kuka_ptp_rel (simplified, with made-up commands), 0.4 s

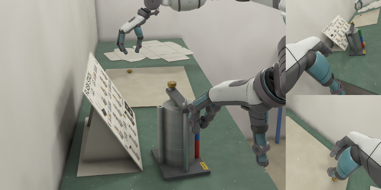R joints 138 80 -118 82 101 -47 -10, 731 -667 152, 0 0 -100, 99 14 0, 35, tips 21 30 153, 34 86 154, 9 86 154. L joints 84 99 -54 107 134 -61 -46, 551 501 262, 3 -23 -97, -66 73 -19, 119, tips 22 14 152, 30 -130 154, 6 -130 154. Torso joints 452. Base. Camera 734 1163 620, -3 -93 -36, -100 4 -4

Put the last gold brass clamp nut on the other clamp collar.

R: PTP_REL {A1 -5.60, A2 -3.61, A3 -0.40, A4 -13.97, A5 14.04, A6 1.97, A7 -17.20}
L: PTP_REL {A1 0.12, A2 0.08, A3 0.18, A4 0.05, A5 0.04, A6 -0.11, A7 0.10}
SET_torso({t1 -1.4})
